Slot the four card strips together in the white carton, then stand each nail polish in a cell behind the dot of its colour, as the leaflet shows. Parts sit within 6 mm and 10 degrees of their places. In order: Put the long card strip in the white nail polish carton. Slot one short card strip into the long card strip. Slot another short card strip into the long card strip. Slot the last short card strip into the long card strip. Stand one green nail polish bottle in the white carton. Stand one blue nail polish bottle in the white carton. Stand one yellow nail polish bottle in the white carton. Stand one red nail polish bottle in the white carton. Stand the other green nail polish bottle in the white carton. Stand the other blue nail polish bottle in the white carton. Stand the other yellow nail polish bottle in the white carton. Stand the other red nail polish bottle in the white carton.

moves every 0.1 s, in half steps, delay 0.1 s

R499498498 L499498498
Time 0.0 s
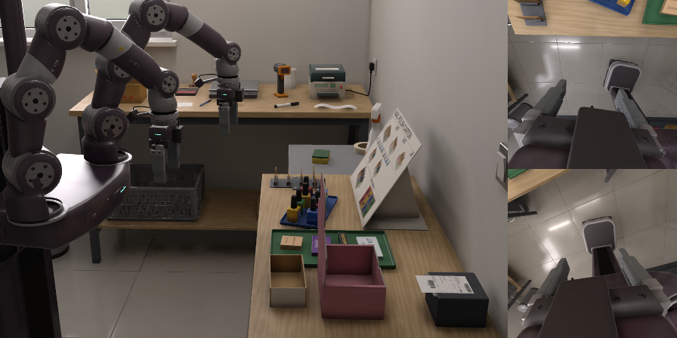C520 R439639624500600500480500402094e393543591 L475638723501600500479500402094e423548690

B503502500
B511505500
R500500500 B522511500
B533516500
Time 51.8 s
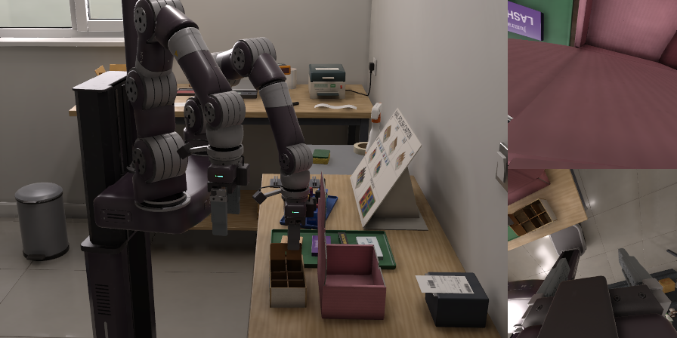C520 R480635543500600500480500402094e445539589 L518681605500600500499500400001e494568640

hold
hold
L501510504
L503520505
L501530504
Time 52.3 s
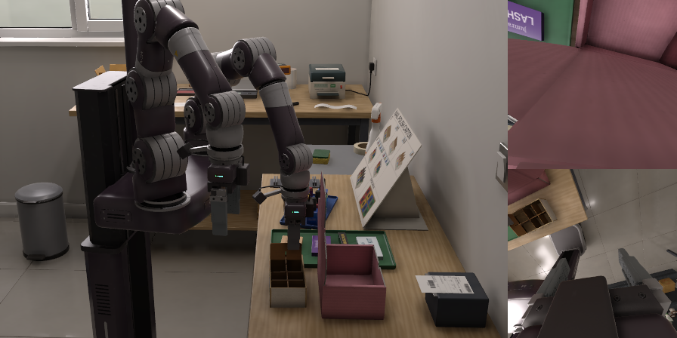C520 R480635543500600500480500402094e445539589 L518682606499600500499500400001e495570640

L499536502
L499542502
L499544502501502498500
L499538504
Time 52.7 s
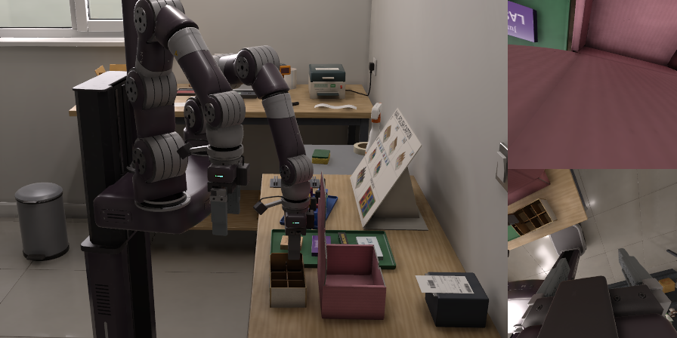C520 R480635543500600500480500402094e445539589 L519689606499600500499500400001e496574637

L499530504
L499516504498500499500
hold
hold
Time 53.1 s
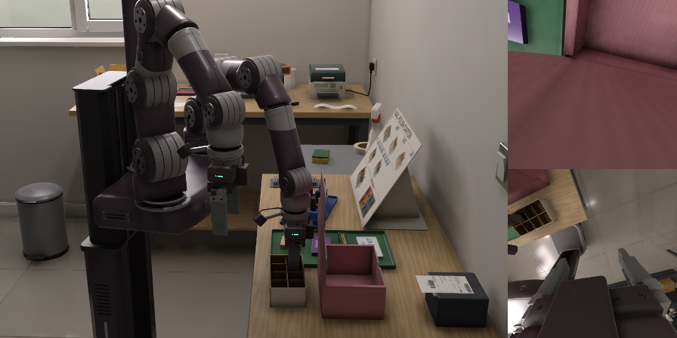C520 R480635543500600500480500402094e445539589 L519695606500600500499500400001e498578635

L499500502500500500529
hold
hold
hold
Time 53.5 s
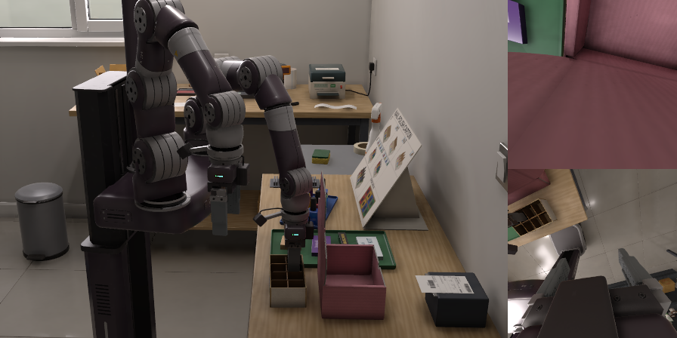C520 R480635543500600500480500402094e445539589 L519696606500600500499500400030e498579635

L498494501
L499470502
L498444508
L497430532500502500500
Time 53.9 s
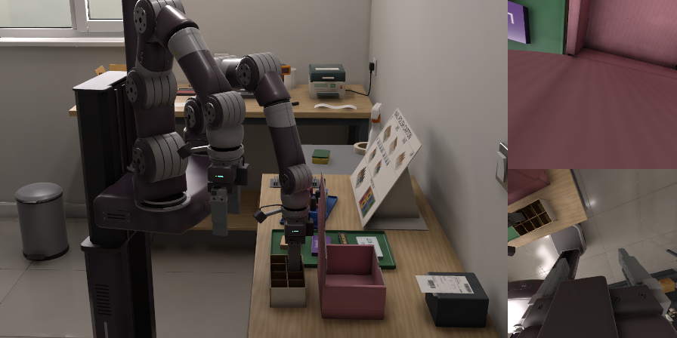C520 R480635543500600500480500402094e445539589 L519692606500600500499500400030e497577636

L495428561500506500500
L494438588500506500500
L494454602502506501500
L496466609502506501500
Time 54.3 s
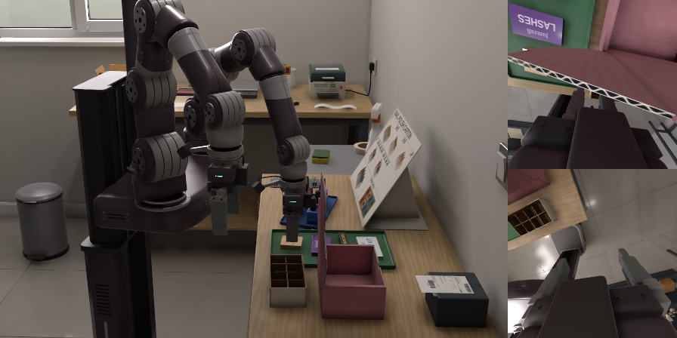C520 R480635543500600500480500402094e445539589 L518678619500600499495499400030e494564647

L500470608502506501500
L507470608502506501500
L513470608502506501500
L521472608502506501500
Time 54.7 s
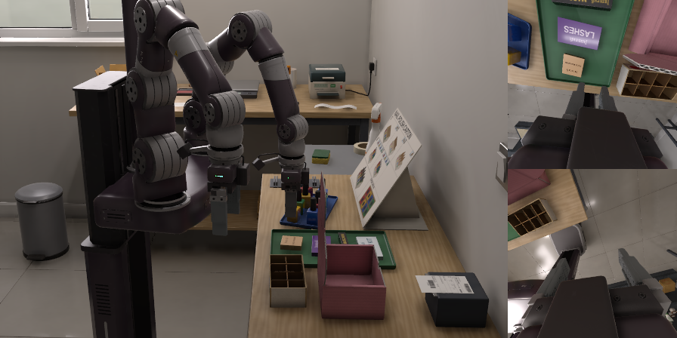C520 R480635543500600500480500402094e445539589 L519672642500600499491499400030e492555662

L525478609502508501500
L525488609502508501500
L522498610504506499500
L518508611504506499500
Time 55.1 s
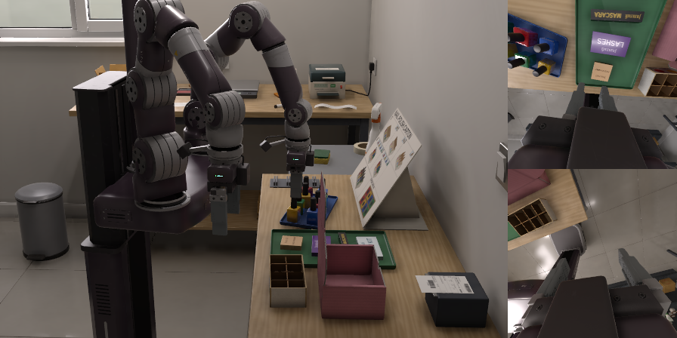C520 R480634544500600500480500402094e445539589 L525668667500600499485499401030e492550678

L514514612502506499500
L510518611502506501500
L508522610502506501500
L507524606502506499500
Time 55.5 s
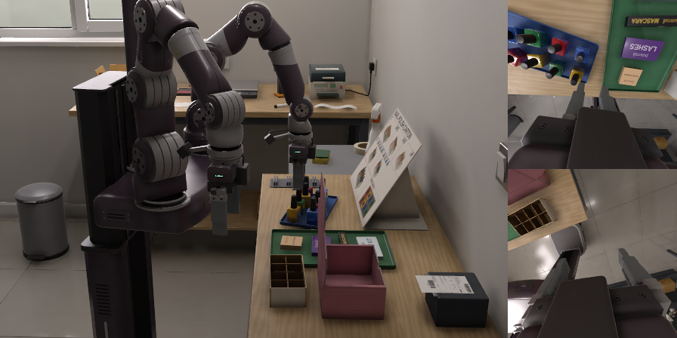C520 R480634544500600500480500402094e445539589 L527671687500600499481499402030e495551686

L505526597502506499500
L500524579
L501520563504502499500
L501518540504502499500
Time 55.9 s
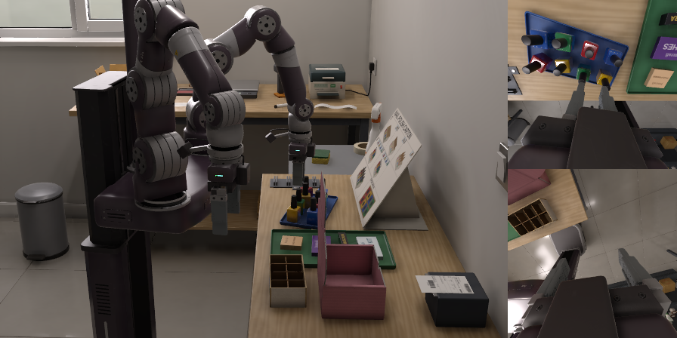C520 R480634544500600500480500402094e445539589 L528676706500600499478499402030e499555698

L500516521
L500510508
L499506504
hold
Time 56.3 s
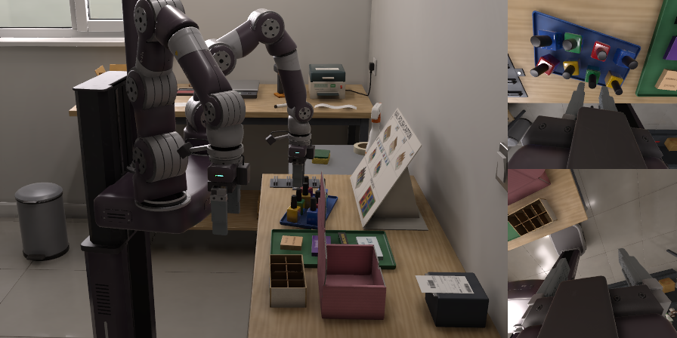C520 R480634544500600500480500402094e445539589 L529679710500600500477500403030e502558701

L498500499
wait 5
L498500499
hold
hold
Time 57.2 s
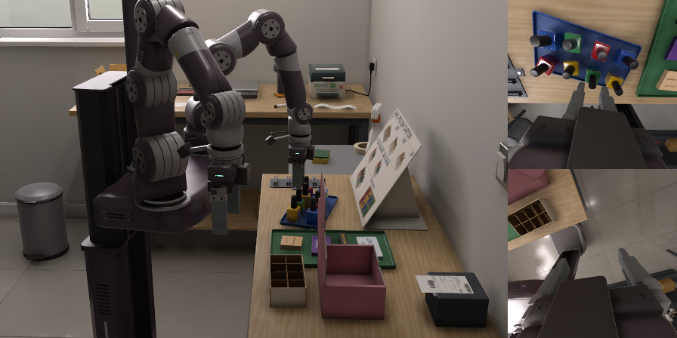C520 R480634544500600500480500402094e445539589 L528680710500600501477501403030e502558701

hold
L498520499498502499500
L498540501498504499500
L498536501
L500522500
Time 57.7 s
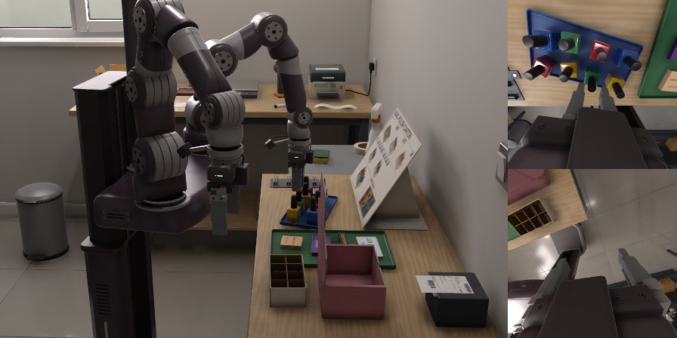C520 R480634544500600500480500402094e445539589 L528684710500600500476500403030e505561703

L498510499
hold
hold
L500498500500500500470
